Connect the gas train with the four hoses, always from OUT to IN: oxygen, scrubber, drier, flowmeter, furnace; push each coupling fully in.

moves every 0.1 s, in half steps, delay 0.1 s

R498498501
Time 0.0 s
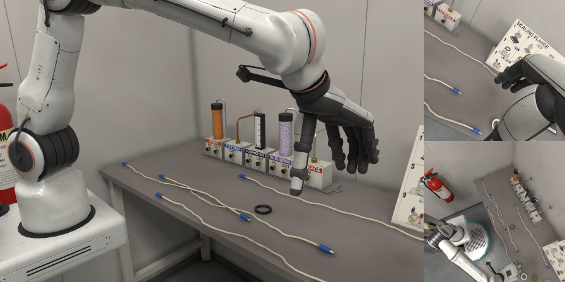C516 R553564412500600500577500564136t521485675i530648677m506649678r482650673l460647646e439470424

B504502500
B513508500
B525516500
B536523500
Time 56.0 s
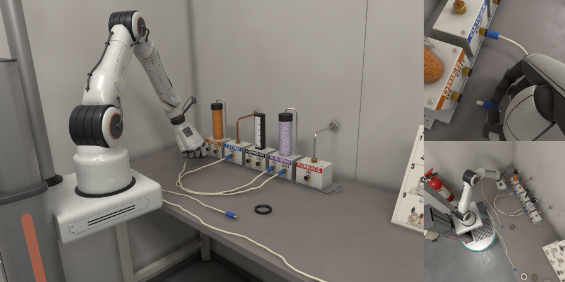C516 R477625634503581558557546432000t525553654i527581656m509565588r486561579l469559572e434487545

R517504519499502492500i504475485
R511502510t505525486i504477486
Rt504521489i503481489m500500499r500501498l500501499
Rt503516492i502485492m500501497r500501497l500501498
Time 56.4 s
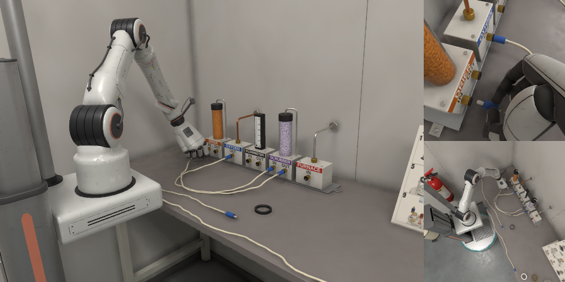C516 R481627637511582556559540430000t525553654i526581656m509565588r486561579l469559572e434491549

Rt503512495i502488495m500500498
Rm500500501r500501500l501500500
Ri502488494m500499502r500500501
hold
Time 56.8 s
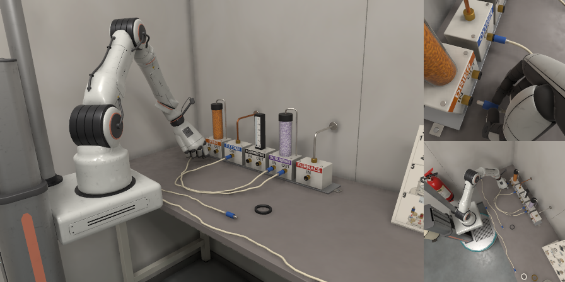C516 R481627637511582556559540430000t526552654i526581657m509565586r486562577l468560570e434491549

hold
Rm500500501r499500501l501499501
hold
R500498500
R502496505500498500500
R501496508
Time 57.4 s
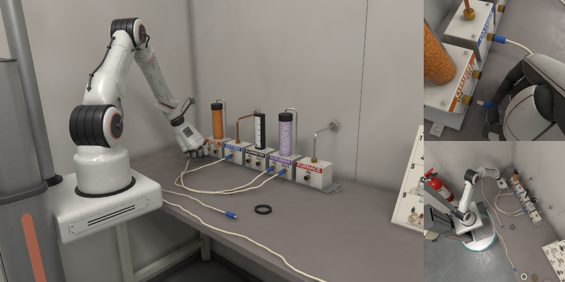C516 R481627637511582556559540430000t526552654i526582657m509564589r485561579l469559572e434491549

R501496502
hold
hold
hold
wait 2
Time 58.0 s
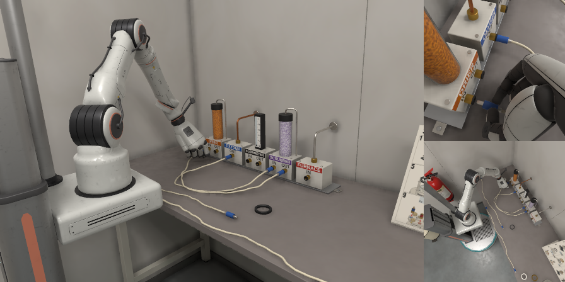C516 R481626639510582556560540431000t526552654i526582657m509564589r485561579l469559572e434492549

R502496499498496501500
R506494499495492504500
R511494504
R512494508
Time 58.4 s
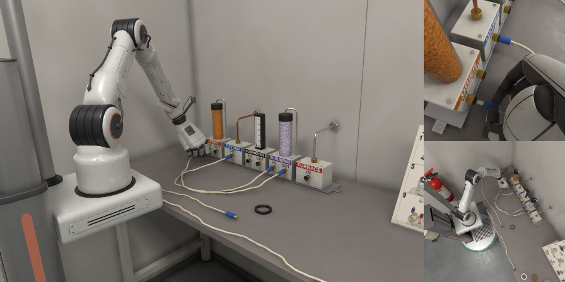C516 R482626639507583555561540432000t526552654i526582657m509564589r485561579l469559572e435492549

R510496507499506503500
R509496505497512503500
R512494508495518504500t503515493i503485492
R514494511494520507500t505518491i504482489
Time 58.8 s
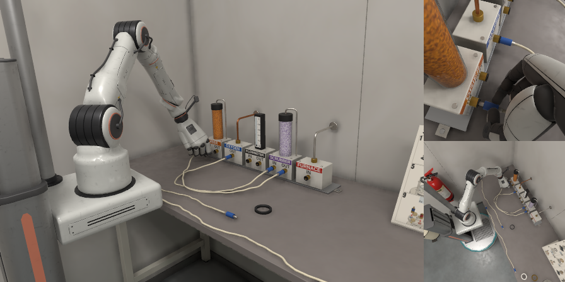C516 R483626640508585553557540428000t524552654i526582657m509564589r485561579l469559572e436493550

R516496510494520507500t505521489i504480488
R516496510496518506500t507523488i504478486
Rt505526485i502476485
Rt507527484i504475484
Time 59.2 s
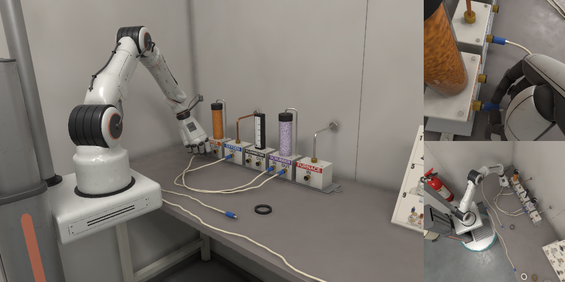C516 R485625641511587548544539419000t521552654i526581656m509564589r485561579l469559572e437497554

R513500505500500500500
hold
R511498506
hold
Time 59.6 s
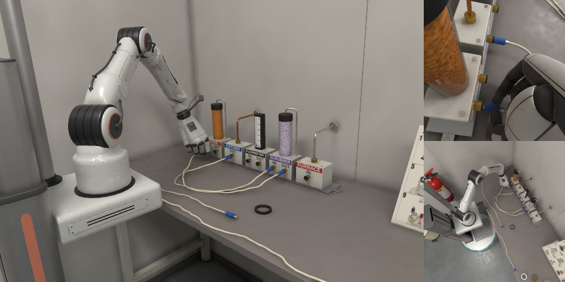C516 R485625641511587548544539419000t520553654i526581656m509564589r485561579l469559572e437498554

hold
R513498505502502504500
R514500507504504505500
R515500509505504506500
R517500508505502506500
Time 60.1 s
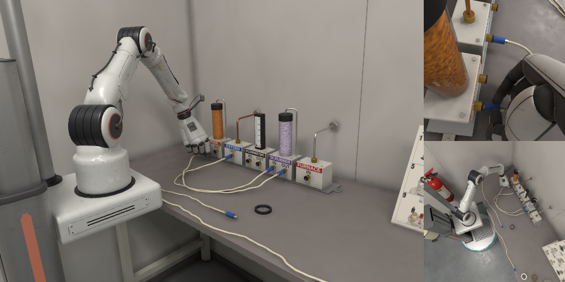C516 R485625642510586550542541419000t520553654i526581656m509564589r485561579l469559572e438498554

R512500503502502505500
hold
hold
R507498501502494499500
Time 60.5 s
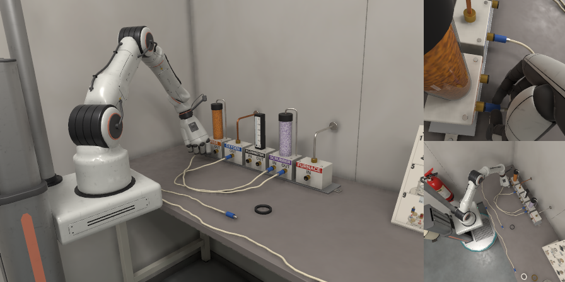C516 R486625642508586551541543420000t519553654i526581656m509564589r485561579l469559572e439498553

R504498498505488496500
R500498496506486495500
R498498495505488496500
R498498495503492497500
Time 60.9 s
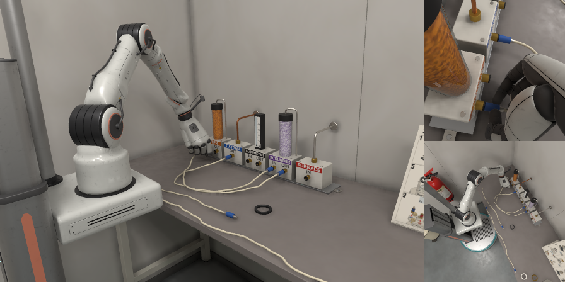C516 R485625642507584554549545425000t521553654i526581656m509564589r485561579l469559572e438495552

hold
hold
Rt504521489i504481489
R498496495t501507497i501493497
Rt500499500i500501500l500500501
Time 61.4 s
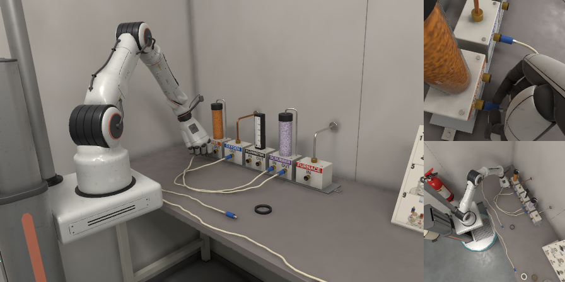C516 R485625642506583555551544426000t522553654i526581656m509564589r485561579l469559572e438494551

Rt500499500l500500501
Rt500498500i500501500l501500500
R498496495t500498499i500502499l501500499
R501484488t500494500i499505500m500499503r500499502l501499501
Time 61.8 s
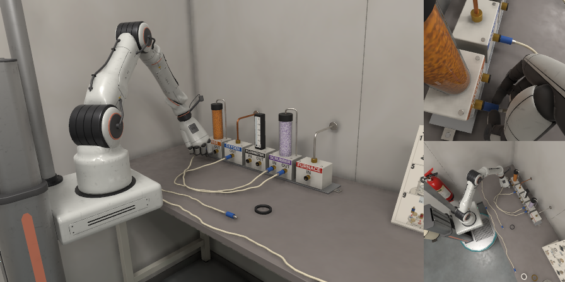C516 R485625641506583555551544426002t522550655i526583657m509564589r485562579l468559572e438494551

R503468483t501498500i500502500m500498506l500499502
R501454478t501494500i499506500m500499508r501495505l501497507
R493450475t502496500m500500509r500497509l501499505
R477450469i499504500m500500508r500500506l501499503
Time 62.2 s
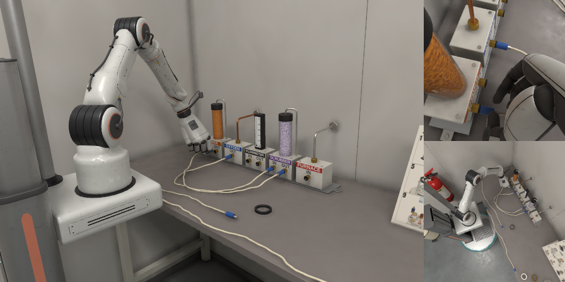C516 R485620638507583555551545426007t523546655i525587656m509563595r486559582l468558575e437489547

R463454462m500500503r500499505l502498504
R455462454m500500503r500500503l501498504
R453470453m500500503r500499504l501498504
R457478458r500500503l500500503
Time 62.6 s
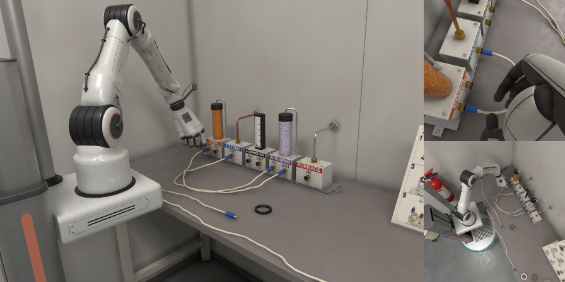C516 R478610631507583555551545427013t524542655i524591656m509563601r486557590l470555581e432481538

R467484466m500500502
R482492480m500500502r500500501l500501502
R495498494
hold
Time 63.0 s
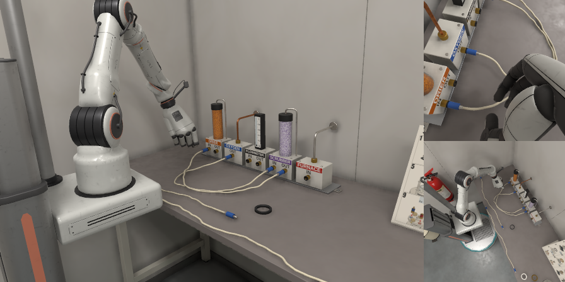C516 R471606624507583555551545426013t524542655i524591656m509562605r486557593l469555584e429476531

Rl501500500
B499501500
B494506500
B484517500
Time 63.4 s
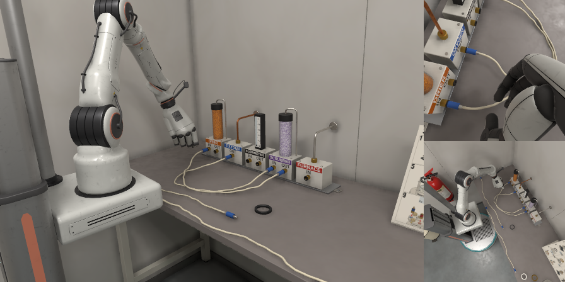C516 R471607624507583555551544426013t524542655i524591656m509562605r486557593l470555584e429476532

B473528500
B466536500
B463539500
B466536500
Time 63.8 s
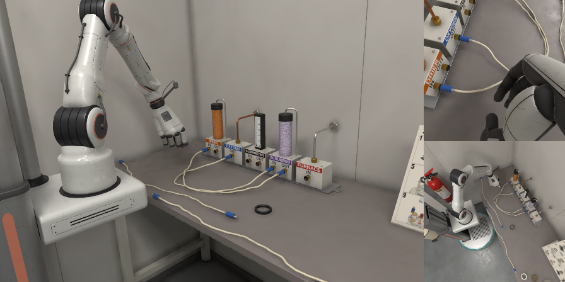C516 R456607626506583555551545426013t524542655i524591656m509562605r486557593l470555584e414476533

B473529500
B482519500
hold
hold
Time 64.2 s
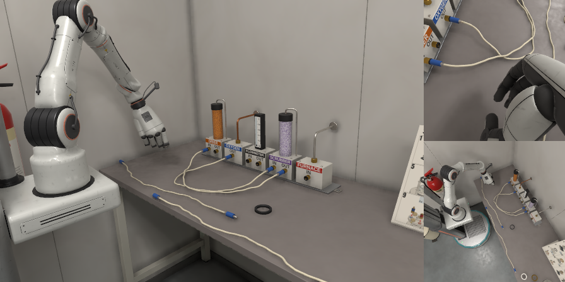C516 R438607628507583555551544426013t524542655i524591656m509562605r486557593l470555584e396476536

hold
hold
hold
hold
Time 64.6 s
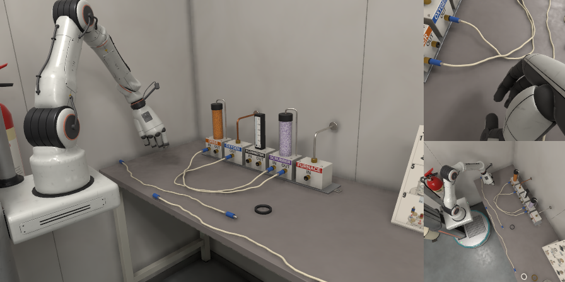C516 R439607628507583555551544426013t524542655i524591656m509562605r486557593l470555584e397476535

hold
R505496498501492497500
R513492494502482495500
R517490488502474495500
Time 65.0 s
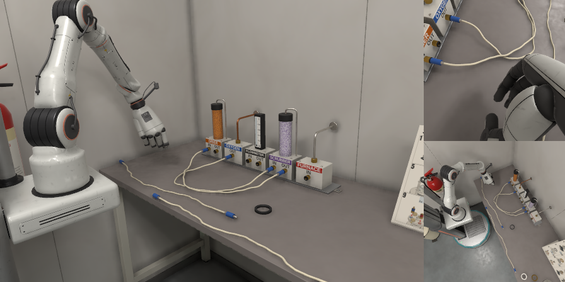C516 R439607628506583555553544428013t524542655i524591656m509562605r486557593l470555584e396476535

R520490482501470493500
R522494477500466491500
R521496473500464491500
R519496469499466492500
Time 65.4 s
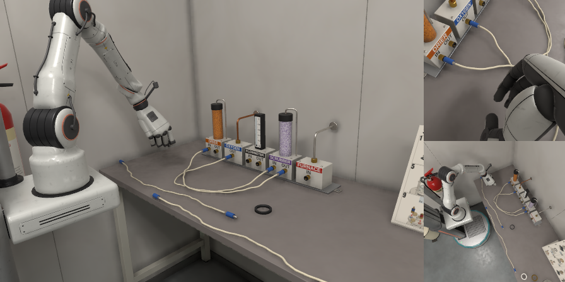C516 R442605625497583556570541442013t524542655i524591656m509562605r486557593l470555584e397473529

R519496465499466492500
R518498463500466491500
R519500460499466492500
R519500459499468492500
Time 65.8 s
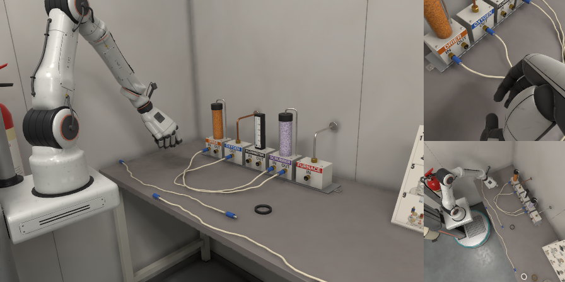C516 R446605618488584553586536463013t524542655i524591656m509562605r486557593l470555584e398469522

R518500457499468492500
R518502452498466490500
R518502452498464490500
R517504451499466492500
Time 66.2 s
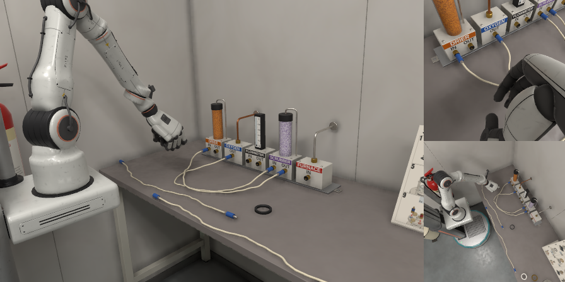C516 R450606609480586547595530486013t524542655i524591656m509562605r486557593l470555584e399467515

R516504449499466494500
R516504447499466494500
R517504444499468492500
R518506442499466492500
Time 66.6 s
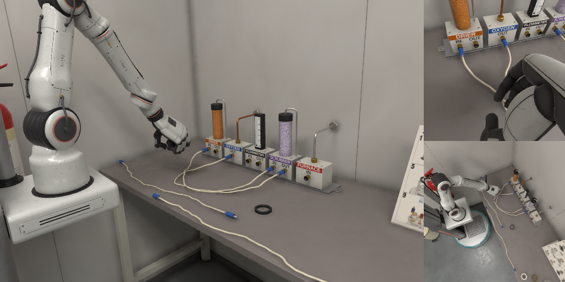C516 R453607597473588540596524513013t524542655i524591656m509562605r486557593l470555584e401466509

R515508441499466494500
R513510437499466494500
R512510435499466494500
R513512431502464495500
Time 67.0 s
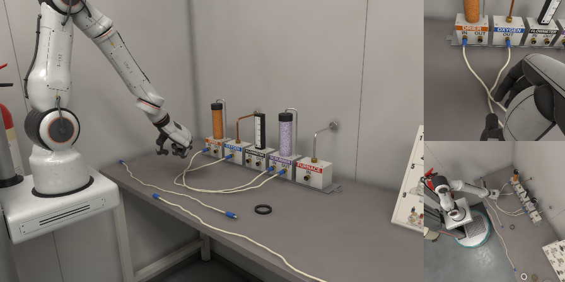C516 R456609584468590531591519537013t524542655i524591656m509562605r486557593l470555584e403465504

R512514429502464495500
R508516431503466497500
R507516429504466498500
R508518424505464498500
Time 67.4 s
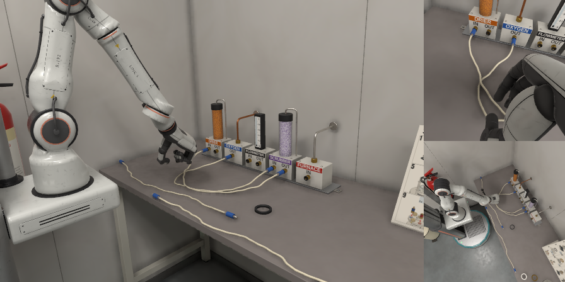C516 R458612568465591523578515561013t524542655i524591656m509562605r486557593l470555584e407465501

R506520425507464497500
R502520427509466500500
R498522427510466502500
R492524429512468501500
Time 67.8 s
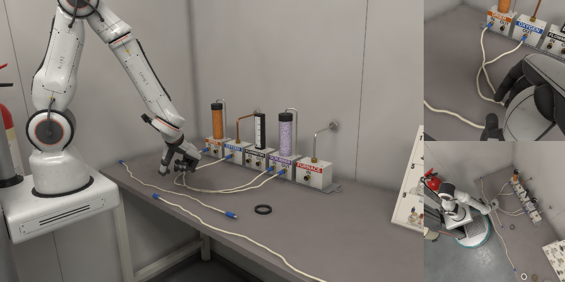C516 R458617552461590519559509580013t524542655i524591656m509562605r486557593l470555584e418468497

R488524435512470503500
R487520447511476504500
R486518460506482504500
R491510480503490503500
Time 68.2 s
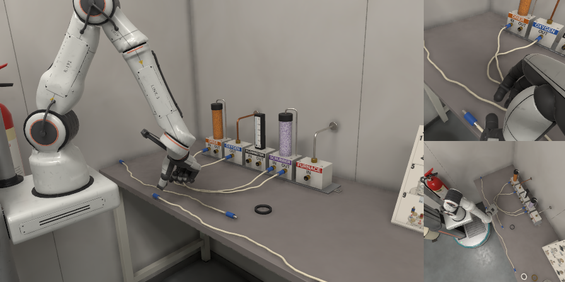C516 R455621537457588519540501592013t524542655i524591656m509562605r486557593l470555584e430474491

hold
hold
hold
hold
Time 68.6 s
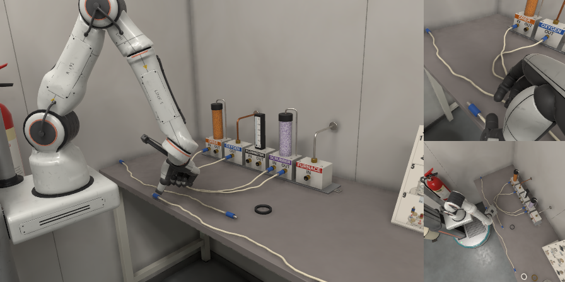C516 R454623535455587518536499593013t524542655i524591656m509562605r486557593l470555584e433475490

hold
R501500502
hold
hold
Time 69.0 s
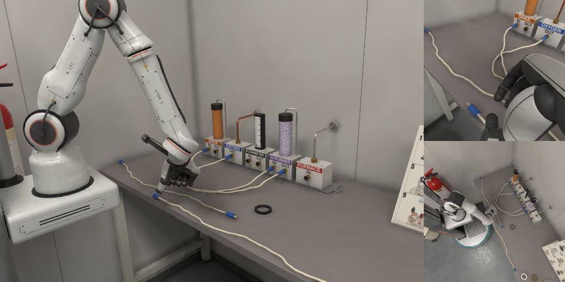C516 R454623535455587518536500593013t524542655i524591656m509562605r486557593l470555584e433475490

hold
R484506507500502500500
R467516515500504500500
R458524519500508500500
R462528517499510498500
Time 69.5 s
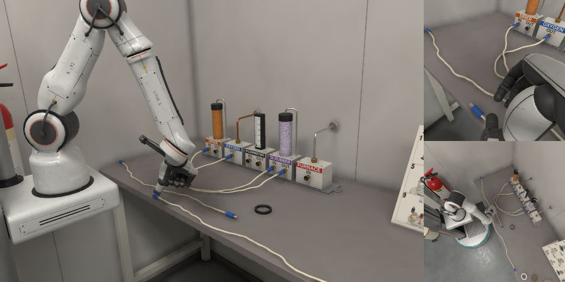C516 R451625537455587518537500593013t524542655i524591656m509562605r486557593l470555584e434476491

R471534513499510498500
R481536506500508500500
R490534502
R497526499500502500500
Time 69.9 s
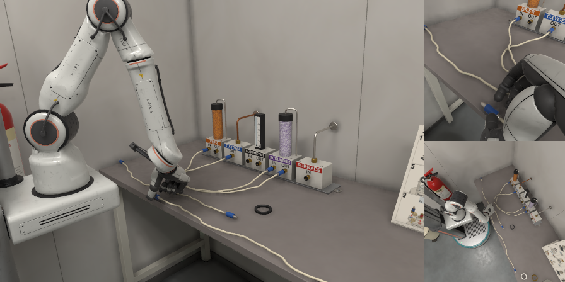C516 R445632540456587521543500590013t524542655i524591656m509562605r486557593l470555584e438478493

R500514500
hold
Rt500505500i500497502
hold
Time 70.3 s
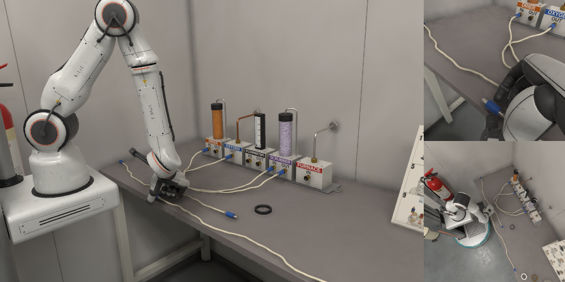C516 R445635540456587521544500590012t524542655i525590655m509562605r486557593l470555584e441481493

hold
Rt500499499i500496501
hold
Ri500496501
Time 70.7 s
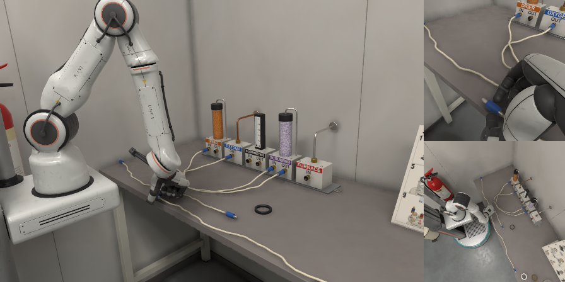C516 R445635540457588522544500590009t524544655i525586656m509562605r486557593l470555584e441481493

Ri500497501
Ri500497501
R497504497i500497501
Ri500496501
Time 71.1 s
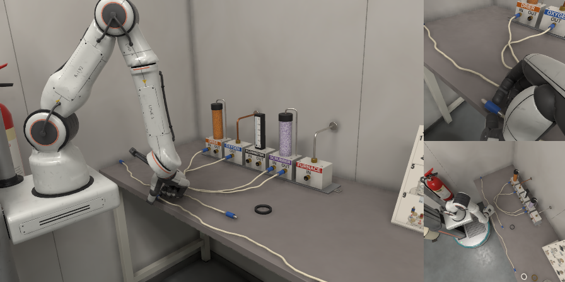C516 R445635540457588522544500590008t524543654i526582656m509562605r486557593l470555584e441481493

hold
Rt500507498i500498499m499500499
Rt502518494i502489494m500500496r500501497l500501497
Rt503527488i504481487m500499495r500500496l501500496
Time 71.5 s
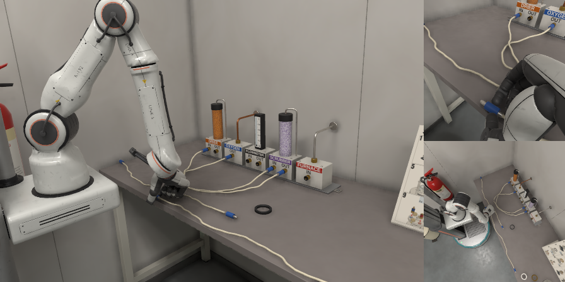C516 R445635540457588522544500590006t524543654i526580656m509562605r486557593l470555584e441481493

Rt504528486i505479487m500500495r500500496l501501496
Rt503528486i504480488m500500495r500500496l501501496
Rt503527487i504479488m500500496r500500496
Rm500500496r500501496l500501497
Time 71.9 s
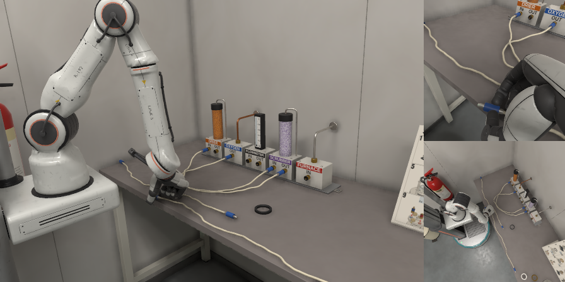C516 R444636540456587521544500590001t525547653i527577654m509562599r486557589l470556580e441481493

Rm500500496r500501496l500501497
hold
Rt503527486m500500496r500501496l500501497
hold
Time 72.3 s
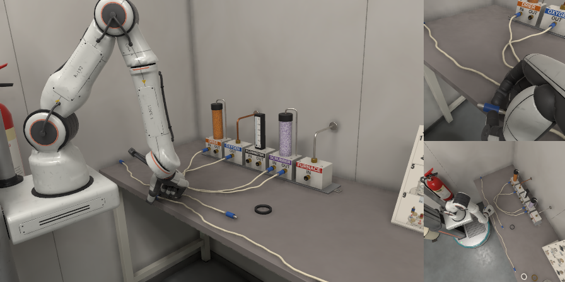C516 R444635540456587521544500590001t525547654i527577655m509562594r486558584l470558576e441481493

Rm500501497r499501497l500501497
hold
Rm500502498r499502499
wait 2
R506482504
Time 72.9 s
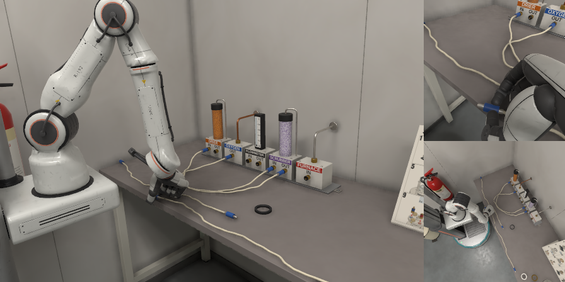C516 R444635540456587521544500590002t525547654i527577655m509564589r486560580l469559572e441481493

R509460509500500496500
R517442528497498488500
R525434546496498482500t504523489i503482489m500500499r500502498l500501499
R531432559496500482500t504521490i503483490
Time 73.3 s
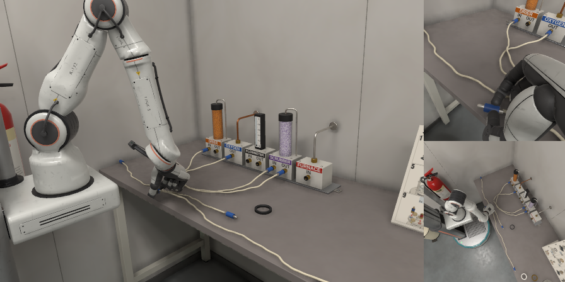C516 R447628543460590520544499590001t523548654i527577655m509564589r485560580l469559572e432475494

R533434564497504484500t504524488i503481488r500501499
R532440567499510487500t505526486i503479486l501500501
R533446568500518491500m500500501
R536452574500524496500
